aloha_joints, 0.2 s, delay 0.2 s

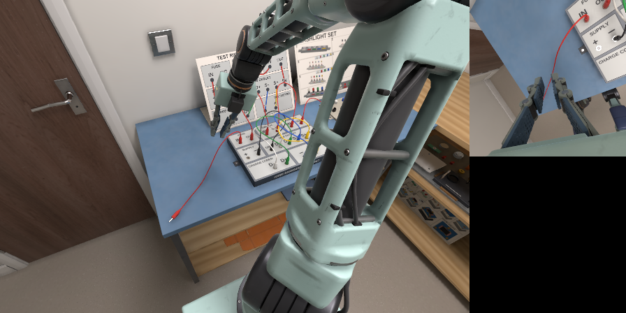R joints 59 20 47 113 5 44 1, 491 -66 211, 22 26 -94, -29 -90 -32, 18. Torso joints 370. Base. Camera -9 103 683, 61 -27 -75, -41 -91 0
[1.028, 0.352, 0.817, 1.978, 0.086, 0.762, 0.013, 0.13, 0.370, 0.000, 0.000, 0.000]

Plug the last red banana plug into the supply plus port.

[0.816, 0.520, 0.733, 1.885, 0.153, 1.012, 0.374, 0.13, 0.370, 0.000, 0.000, 0.000]
